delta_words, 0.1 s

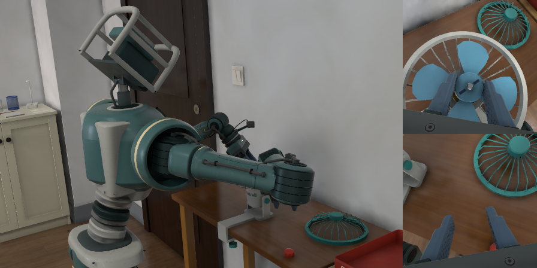R 220 588 1354, 25 85 46, 88 0 -47, 46. L 158 538 1581, 59 79 -15, -25 0 -97, 39. Base. Camera 717, -2 25 97, 100 7 0

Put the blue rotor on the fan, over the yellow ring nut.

L down 2 close 5 B500500500
